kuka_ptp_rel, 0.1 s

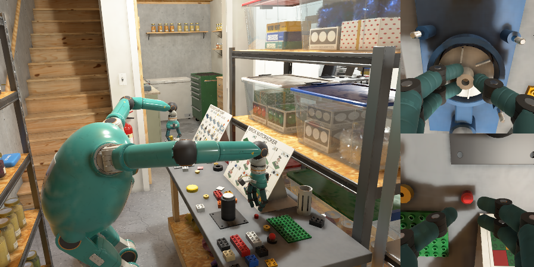R joints 118 76 -100 67 110 -80 -82, 605 -418 56, 0 1 -100, -9 100 1, 22, tips 0 -20 145, 12 19 146, -12 19 146. L joints 124 102 -112 79 -70 78 -1, 475 565 58, -1 -1 -100, 100 1 -1, 10, tips 0 15 145, 12 -12 146, -12 -13 146. Torso joints 383. Base. Camera 80 -1427 683, 27 92 -27, 96 -29 -3

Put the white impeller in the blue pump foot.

R: PTP_REL {A1 -0.62, A2 0.12, A3 0.04, A4 0.30, A5 -0.12, A6 0.63, A7 0.03}
R: GRIP(22.4)
L: GRIP(0.0)
